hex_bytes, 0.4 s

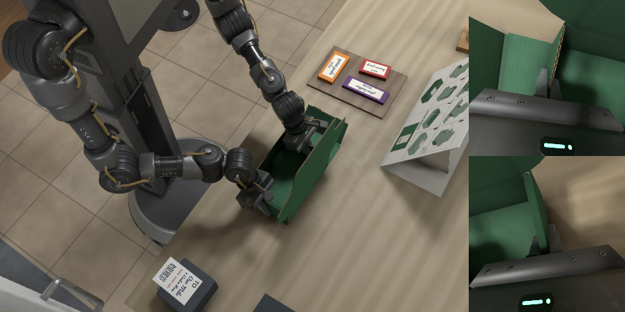R -2 1240 489, 35 90 -25, -58 0 -81, 10. L 136 1246 673, 34 91 -24, -58 0 -81, 2. Base. Camera 1265, -7 88 48, 100 8 0

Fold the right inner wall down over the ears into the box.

7D27F98728077F37F9E0E800800800800800800FF1800800800
